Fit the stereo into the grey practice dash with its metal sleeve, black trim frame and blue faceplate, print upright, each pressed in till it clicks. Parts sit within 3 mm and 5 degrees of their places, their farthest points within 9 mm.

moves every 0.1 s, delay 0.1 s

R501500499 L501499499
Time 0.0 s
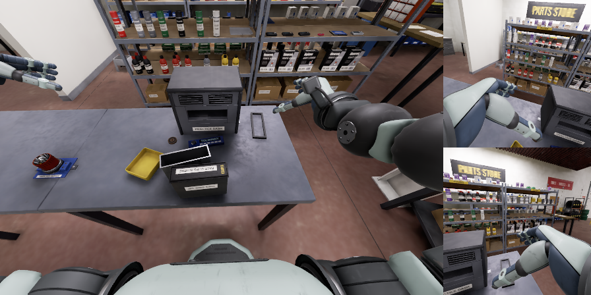C553 R538549331450559564563474573081t513490603i518589604m503590605r489590602e601518256 L407537328563556554563503423081t513510603i518411604m503411605r489410602e373552239

B495502500
B484508500
R500498496 B470515500
B460520500
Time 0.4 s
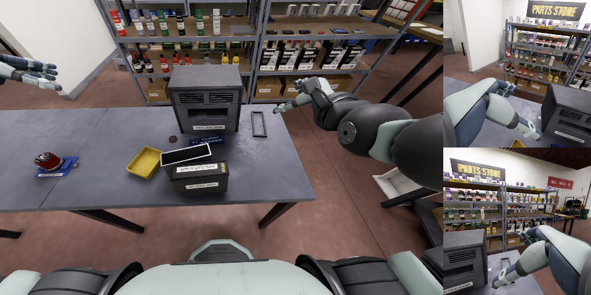C553 R538549330450559563563475573081t513490603i518589604m503590605r489590602e601518255 L407537327563556553563502423081t513510603i518411604m503411605r489410602e373552238

B458521500
B462519500
B474513500
hold
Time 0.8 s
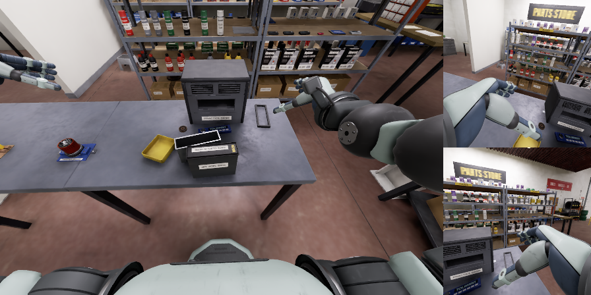C552 R539548331451559564563473573081t513490603i518589604m503590605r489590602e603518260 L407536328564555554563503423081t513510603i518411604m503411605r489410602e375552243

hold
hold
hold
hold
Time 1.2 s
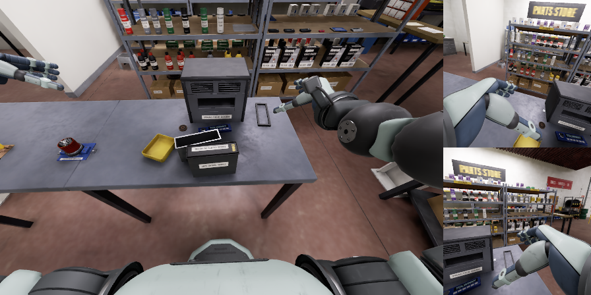C553 R539549331450559563563475573081t513490603i518589604m503590605r489590602e601519254 L407537328563556553563502423081t513510603i518411604m503411605r489410602e373552237

hold
hold
hold
hold
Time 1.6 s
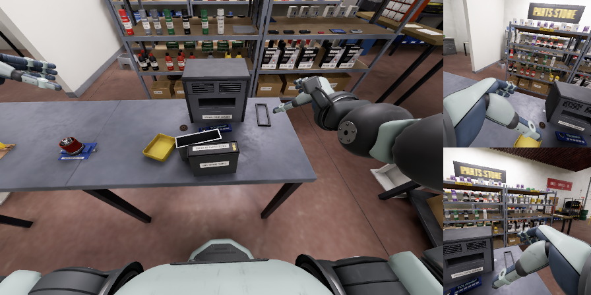C553 R538548331451559564563474573081t513490603i518589604m503590605r489590602e601518256 L407537328563555554563503423081t513510603i518411604m503411605r489410602e374552239

hold
R496502506496494501500
R490504515492487502500e517524517
R488508522489481503500e521534523
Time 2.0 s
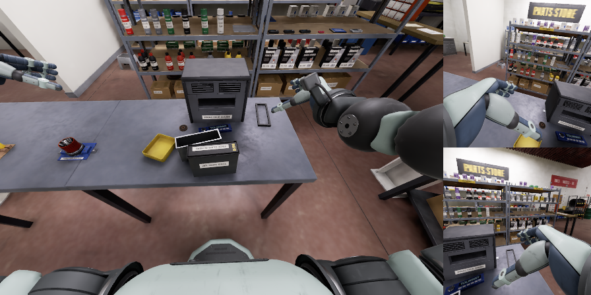C553 R537550333446561558559478578081t513490603i518589604m503590605r489590602e603520257 L407537328563555554563503423081t513510603i518411604m503411605r489410602e374552239

R487513524488477502500e518534520
R482519515489474499500
R476523503489473496500
R468526494490475493500
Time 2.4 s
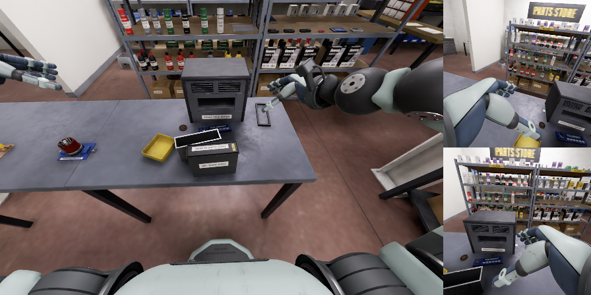C553 R529557340432569525528493596081t513490603i518589604m503590605r489590602e608532265 L407536328563556554563503423081t513510603i518411604m503411605r489410602e373552238

R463529490491477490500
R461529489491480487500
R460528489492484485500
R459526489493487483500
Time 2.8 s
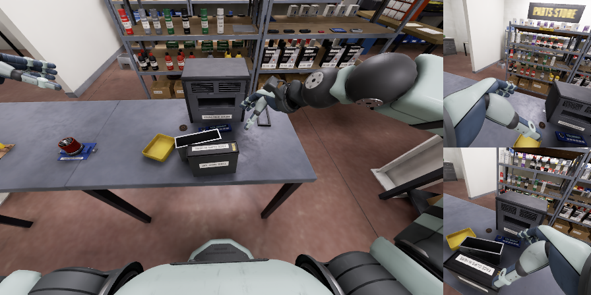C553 R513569336442581493496506600081t513490603i518589604m503590605r489590602e601530275 L407536327563556554563503423081t513510603i518411604m503411605r489410602e373552239

R458525489493489480500
R458524489494491478500
R461523490495493476500
R471521492496495477500
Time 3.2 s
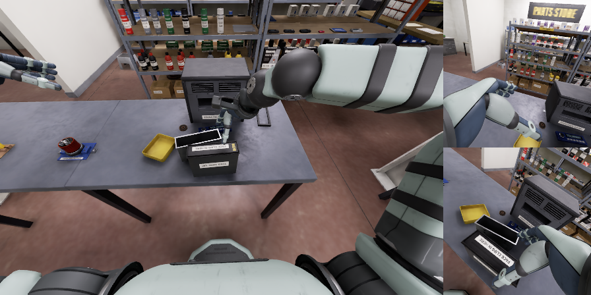C553 R496581331471593477484519597081t513490603i518589604m503590605r489590602e577519285 L407536327563556554563503423081t513510603i518411604m503411605r489410602e374552239

R482518494497497480500
R492514496497499484500
R498510498498500487500
R501504499499500493500
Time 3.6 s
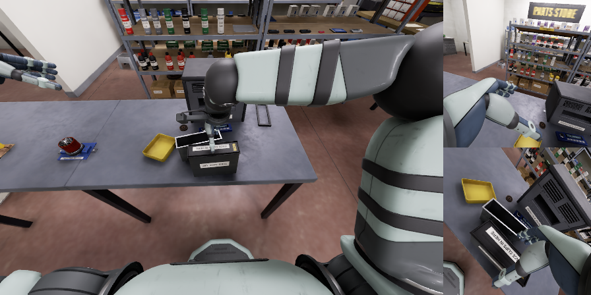C553 R490588329500596472488528595081t513490603i518589604m503590605r489590602e552514287 L407537327563555554563503423081t513510603i518411604m503411605r489410602e374552239

hold
hold
hold
hold
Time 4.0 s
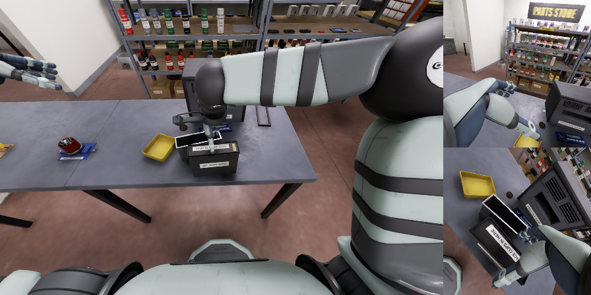C553 R490589329504596471489529595081t513490603i518589604m503590605r489590602e547514286 L407536327563556554563503423081t513510603i518411604m503411605r489410602e374552239

hold
R502500498
hold
hold
R501499499
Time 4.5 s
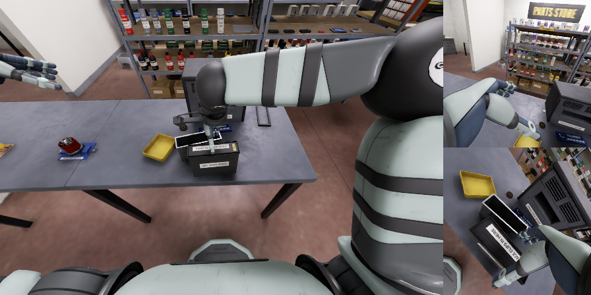C553 R490589329503596471489529595081t513490603i518589604m503590605r489590602e547514286 L407536327563555554563503423081t513510603i518411604m503411605r489410602e374552239

hold
R501501499
R501508500
R501516501501501500500
R501523501
R501526499
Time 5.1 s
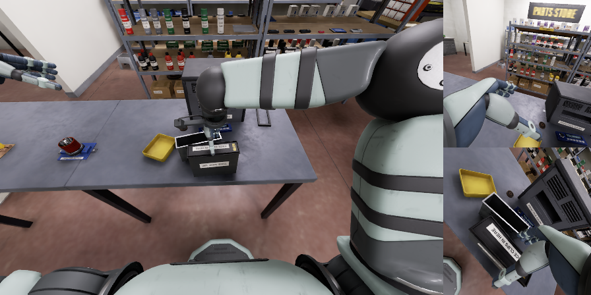C553 R490592329503596472489529595081t513490603i518589604m503590605r489590602e547516288 L407536327563555554563503423081t513510603i518411604m503411605r489410602e374552239

R501525498500500501500
R502522496
R502517494
R502511494
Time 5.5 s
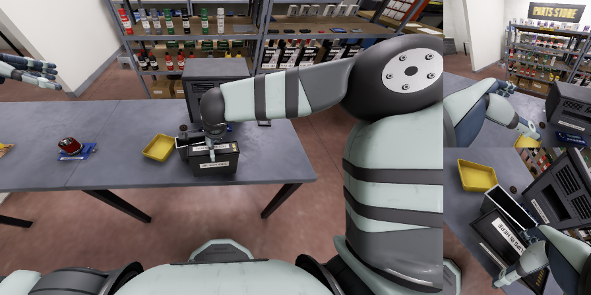C553 R490603329503596472489528595081t513490603i518589604m503590605r489590602e546520292 L407536327563556554563503423081t513510603i518411604m503411605r489410602e374552239

R501506496
hold
hold
hold
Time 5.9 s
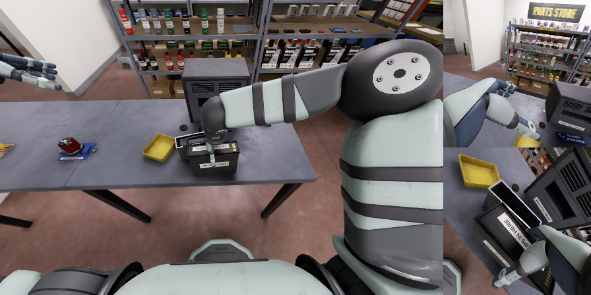C553 R490607328503596472489528595081t513490603i518590604m503590605r489590602e546521293 L407536327563556554563503423081t513510603i518411604m503411605r489410602e374552238

Rt500512501i500501499m500488500r500492501
Rt499520502i500501500m500484501r499484503
Rt499533501i500499500m499487501r498484502
Rt501535498i500493502m500502500r499496500
Rt503536491i500484504m500502499r501503498
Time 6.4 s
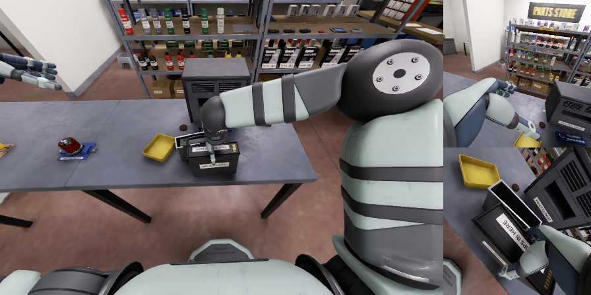C553 R490607328503596472489528595063t512509606i518590604m503578606r488578604e546521293 L407536327563556554563503423081t513510603i518411604m503411605r489410602e374552238

Rt504536486i502484503m501486499r502491500
Rt503534483i504484502r501483501
Rt502534482i505483502
Ri505483502r500485501
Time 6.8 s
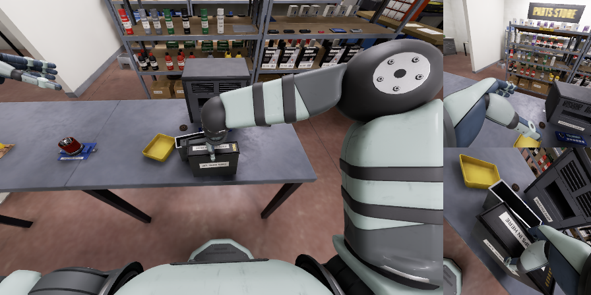C553 R490607328503596472489528595047t513523604i520583606m503582606r489581603e546521293 L407536327563555554563503423081t513510603i518411604m503411605r489410602e374552239

Rt500534482
R501499498500500500500t500535482m500487499r500487500
hold
R501498499499500500500
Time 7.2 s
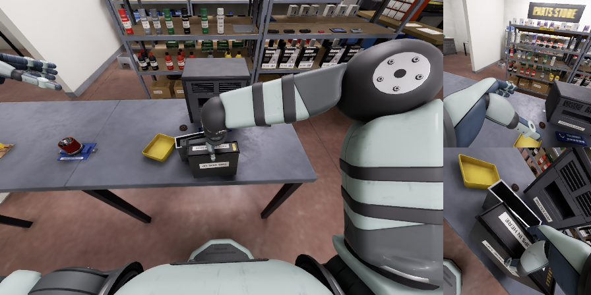C553 R490607328503596472490528596046t512522603i524581606m503581606r489580604e546521293 L407536327563556554563503423081t513510603i518411604m503411605r489410602e374552239

R502493499496503500500
R502488499493506500500
R504482498490509501500
R507477497489511501500
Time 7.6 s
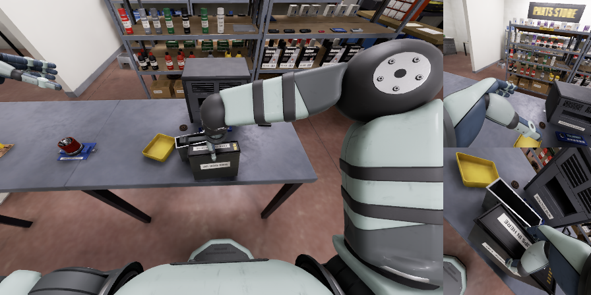C553 R491605327501594467494533594046t509522603i525581606m503582606r489581603e546521292 L407537327563556554563502423081t513510603i518411604m503411605r489410602e374552238

R512476497489513501500
R516480498489514501500
R519486499490515501500
R521490499490516502500e514506506
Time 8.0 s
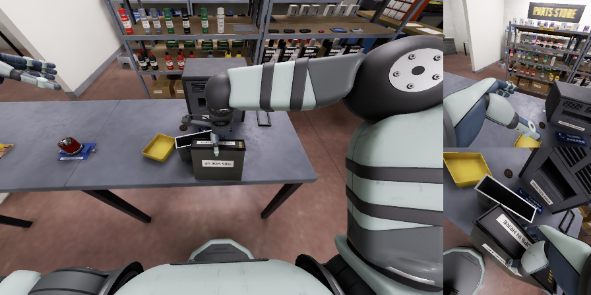C553 R494598326492587452510549587046t509523603i526581606m503582606r489582603e549520292 L407536327563555554563503423081t513510603i518411604m503411605r489410602e374552238

R521492499490516502500e516507507
R521492499490515503500e516505504
R522491499490516503500e518504501
R522492498491516504500e520505501
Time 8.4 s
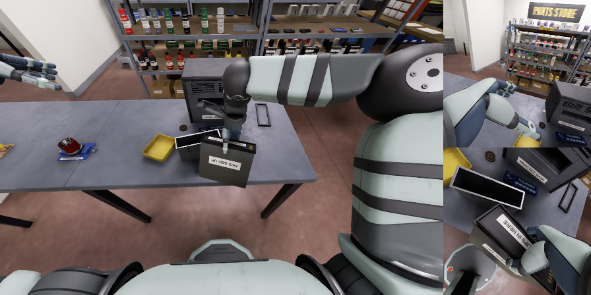C553 R502596325476579443527562574046t508523603i526581606m503582606r489582603e557522293 L407537327563556554563503423081t513510603i518411604m503411605r489410602e374552238

R522493499492516504500e522506500
R523494500492516505500e523506500
R523493500492516506500e525507499
R523493500492516506500e526508497
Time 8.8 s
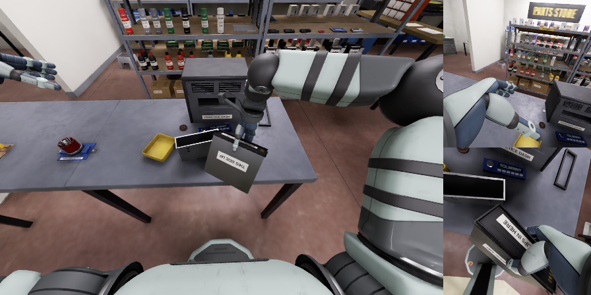C553 R511594325457569442539572557046t508523603i526581606m503582606r489583603e568525294 L407536327563556554563503423081t513510603i518411604m503411605r489410602e374552238

R522494500492516506500e526510496
R522494500493516506500e526510495
R521493500493516507500e528511493
R521494501494516507500e528512492
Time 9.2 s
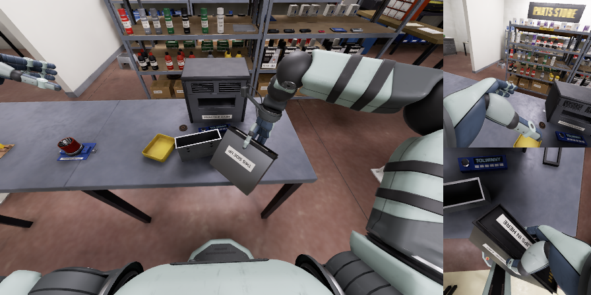C553 R519592326438559449544581539046t508523603i526581606m503583605r489583603e580529292 L407537327563556554563503423081t513510603i518411604m503411605r489410602e373552238

R521494502495517507500e527513490
R521495503495517507500e527514489
R519495503496517508500e526514488
R518496504497517508500
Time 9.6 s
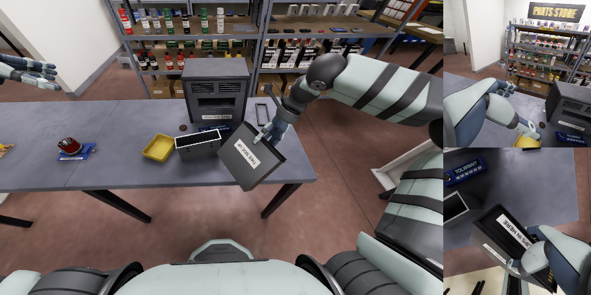C553 R527591328421549463544587521046t508523603i526582606m503583605r489583603e593535288 L407537327563556554563503423081t513510603i518411604m503411605r489410602e373552238

R517496505497517508500
R516497506498517509500 L501500499
R515498508498517509500 L507507506502504500500
R514498509499517509500 L515516514504507500500
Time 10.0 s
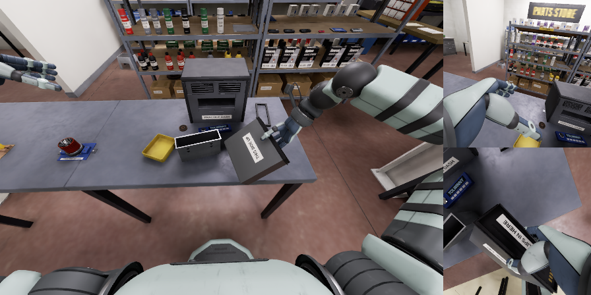C553 R534590332409538484537592508046t508523603i526582606m503583605r489583603e604542282 L407537327563556554563503423081t513510603i518411604m503411605r489410602e373552238

R513498509500517509500 L522524519503509502500
R513499510500517509500 L529529520502511504500
R513499510501517509500 L534532518499511506500
R513499510502517510500 L536534516497510508500
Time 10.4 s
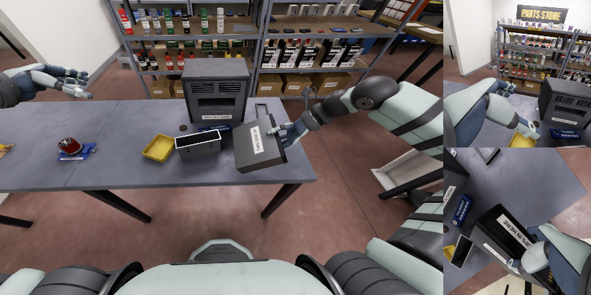C553 R539591337404528508528596499046t508524603i526582606m503583605r489584603e611549276 L416547335568556547552507415081t513510603i518411604m503411605r489410602e373556240

R513500511502517510500 L538534514495509510500
R513500511502517509500 L539534512493508511500
R513499511503516509500 L539534511493508512500
R513499511504516509500 L539534510493507512500
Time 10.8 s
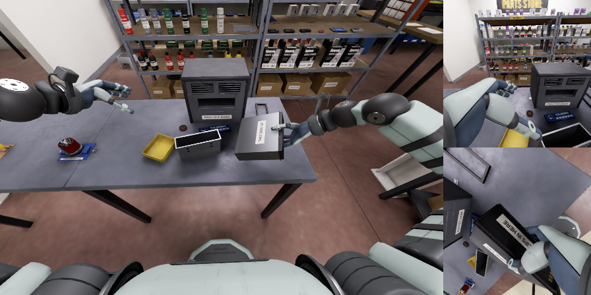C553 R545592344407516533516599495046t508524603i526582606m503584605r489584602e617556269 L432562342565569532539507408081t513510603i518411604m503411605r489410602e375549248

R513499511505517509500 L539534510493506513500
R513499511505517509500 L540533510492506514500
R513499511506517509500 L541533510492505515500e537479545
R513499511507517509500 L541533510493504516500
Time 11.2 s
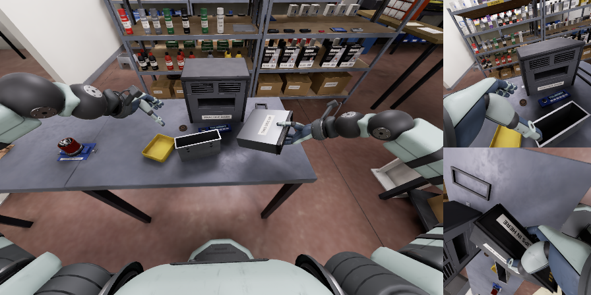C553 R551593350417505556504600498046t508524603i526582606m503584605r489584602e620561263 L449578347553583517528502404081t513510603i518411604m503411605r489410602e385539264

R513498511507516508500 L539531509493503516500
R512497511508516508500 L537530508493502517500
R512498511508516508500 L532528506494500517500
R511498511508516507500 L527524505494499517500
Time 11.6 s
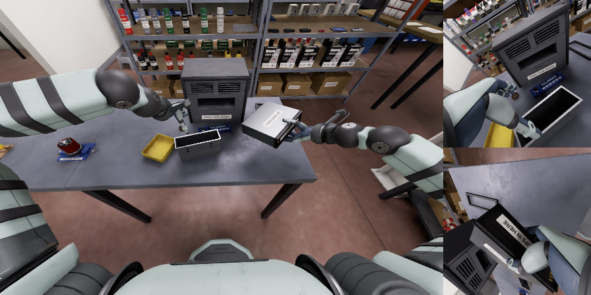C553 R558594356434492575496600507046t508524603i526582606m503584605r489584602e622566258 L465593352531595504524497403081t513510603i518411604m503411605r489410602e406531282

R510496509508515506500 L517519502495499515500
R508495507507513505500 L509514499495498512500
R505495505506510504500 L502510498496498510500
R503494504506507504500 L500506498497498508500
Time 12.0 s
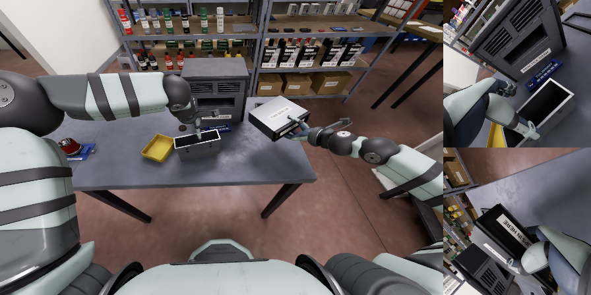C553 R564595361453482586492598516046t508524603i526582606m503584605r489584602e622567256 L473602353509600496526494404081t513510603i518411604m503411605r489410602e427529291

R501495502504504503500 L499502498
R500495499504501502500 L499500498
R498494498504500501500
hold
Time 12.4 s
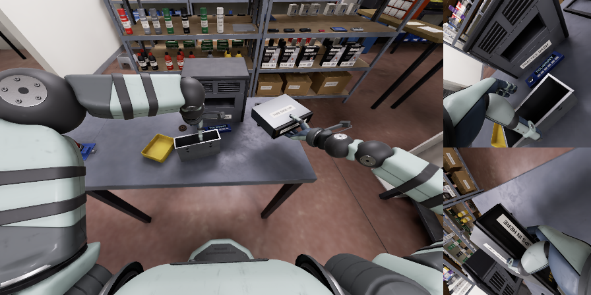C553 R566596363460478589491598520046t508524603i526582606m503584605r489584602e622568257 L473604353502600493529493404081t513510603i518411604m503411605r489410602e433529293

hold
R498495499503500502500
hold
R498495499503500501500 L498498497
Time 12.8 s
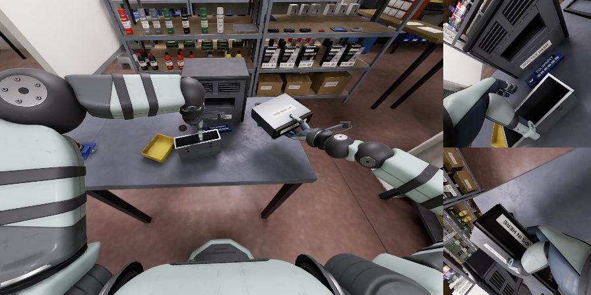C553 R566595363460477589491597521046t508524603i526582606m503584605r489584602e622568257 L473604353502600493529493404081t513510603i518411604m503411605r489410602e433529293

L497498496
L498498496
hold
hold
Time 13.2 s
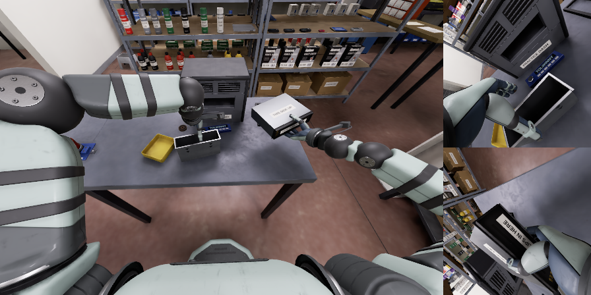C553 R566595363460477588492597522046t508524603i526582606m503584605r489584602e622568257 L473604353502600493529493404081t513510603i518411604m503411605r489410602e433529292

L498500498
L496509496t500497501i500503501m500504500r500504500
L495519495500500501500t500496501i500505501m500505500r500505500
L496525496t500495501m500505500r500505500
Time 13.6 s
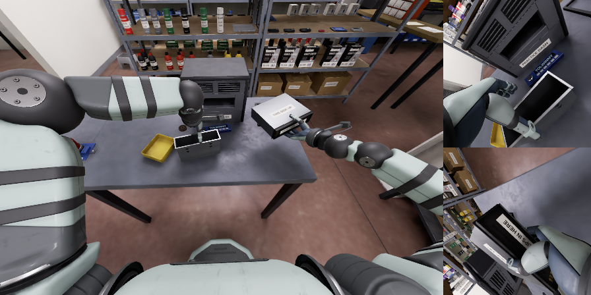C553 R566595363460477588492597522046t508524603i526582606m503584605r489584602e622568257 L472607352502600493529493404081t513509604i518413605m503413605r490412602e432529293

L498525497m500501500r500503500e500517510
L498521498t500491502i500505501m500503500r500502500
L498516498t500499500i500501500m500501500
L499507497t500495501i500503501m500502500
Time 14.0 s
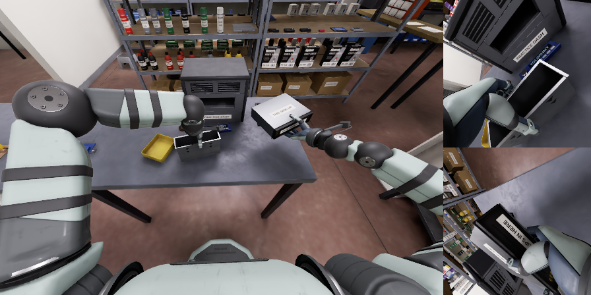C553 R566595363460477588492597522046t508524603i526582606m503584605r489584602e622568256 L472617352501600493529493404072t513502605i518418606m503417605r490416602e432535296

L499501497t500488501i500506501m500504500
Lt500502499i500499499m500501500
Lt500506499i500497499m500499500
Lt500509498i500495499m500502500r500502500
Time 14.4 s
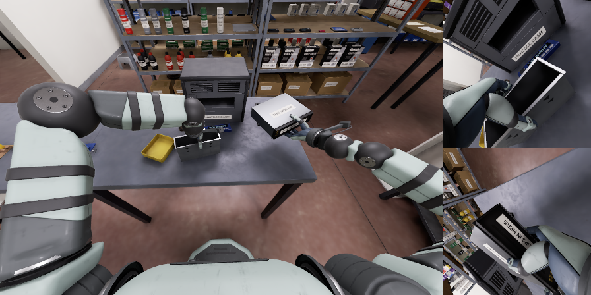C553 R566595363460477588492597522046t508524603i526582606m503584605r489584602e622568257 L472618352501600493529493404066t513498606i518420606m503419605r490417602e432536297

Lt500504499m500506500r500505500
Lm500509500r500508500
Lm500511500r500510500
Lt500493501i500504501m500501500r500504500
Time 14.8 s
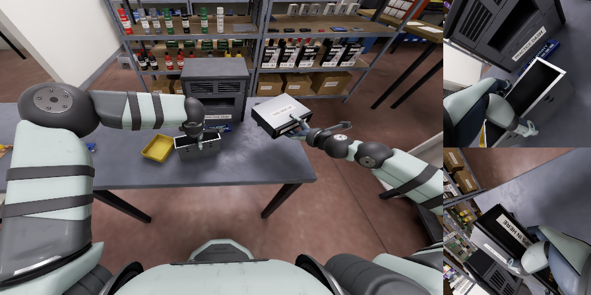C553 R566595363460477588492597522046t508524603i526582606m503584605r489584602e622568257 L472618352501600493529493404071t513504604i518417605m504425605r490423602e432536297

Lt501476501i500513502m500503500r500501500
Lt502462497i499522501m500506499r500501500
Lt502463493i499521499m500510498r500501500
Lt502469492i500520498m500516497r500507500
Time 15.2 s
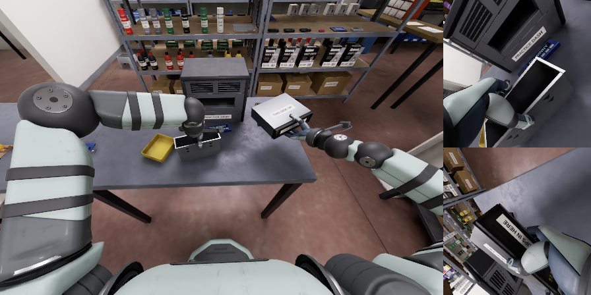C553 R566595363460477588492597522046t508524603i526582606m503584605r489584602e622568257 L472618352501600493529493404050t513489605i517426607m503427605r490426602e432536297

Lt501470492i500520498m500517497
Lt501470492i500519498r500507500
Lt501469492
hold
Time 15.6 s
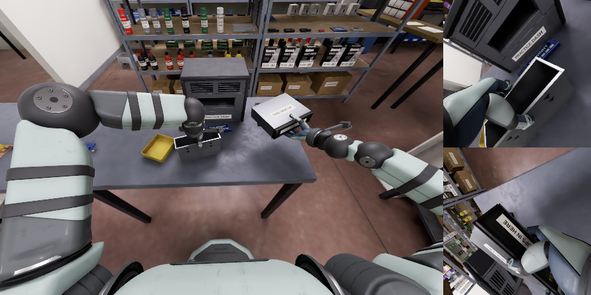C553 R566595363460477588492597522046t508524603i526582606m503584605r489584602e622568257 L472618352501600493529493404049t514490605i517428606m503429605r489429602e432536297

L498498498500500498500
L497489498502498493500
L496479498504496486500
L496471500506493480500
L497466502507491476500
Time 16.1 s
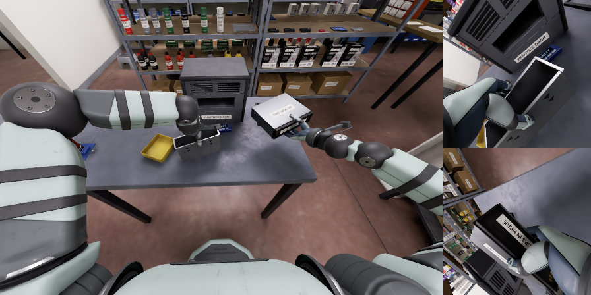C553 R565595362460477588492597522046t508524603i526582606m503584605r489584602e622568256 L471614352511599496531492405049t514490605i517428606m503429605r489429602e426535294

L498466505508491474500t500468492m501514497r501506499
L499470507508490473500
L499477508508489473500
L500485508508489473500
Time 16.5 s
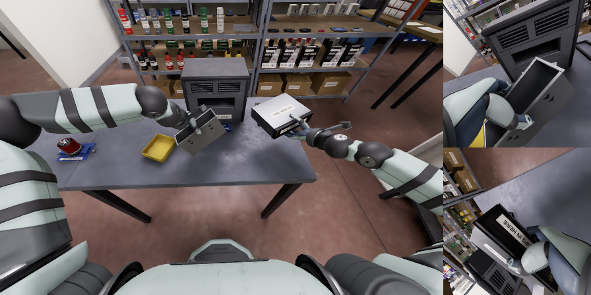C553 R566595363459477588492597522046t508524603i526582606m503584605r489584602e622568257 L473601355546588511540490409049t514490605i517428606m503429605r490429602e410536288

L501493508507488473500
L502499508506487473500e481529500
L503503507506487473500e485533503
L504506506506486475500
